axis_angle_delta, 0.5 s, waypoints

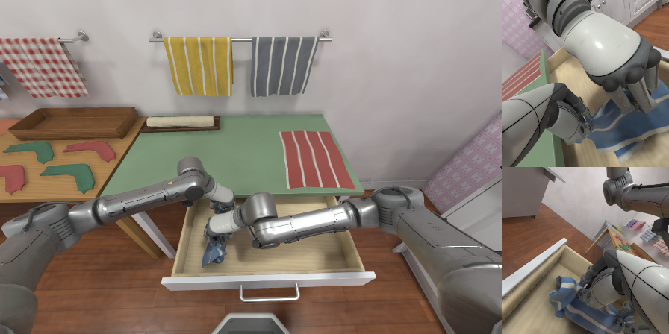R 404 112 786, 0 17 -99, 0 99 17, 0, tips 18 44 133, 25 60 136, 6 62 135, -12 57 132. L 512 113 785, 0 18 -98, -1 98 18, 1, tips 18 -45 132, 25 -60 134, 7 -63 134, -11 -58 132. Base. Head 0 46. Camera 136 1 1428, 70 0 -72, 0 -100 0

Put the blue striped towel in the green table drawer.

right position: 0.0 -4.5 -3.8; rotation: 1.00 0.00 0.00 4.6; gripper: 0.0; thumb: 0.1 1.7 -0.7; index: -0.2 -1.1 -0.4; middle: 0.0 -0.5 -0.2; ring: 0.0 -0.1 -0.1
left position: 0.1 -4.5 -3.9; rotation: 1.00 0.02 0.01 4.5; gripper: 0.0; thumb: 0.1 -1.3 -0.5; index: -0.1 0.8 -0.3; middle: 0.0 0.4 -0.2; ring: 0.0 -0.1 0.0
base: 0.0 0.0 0.0
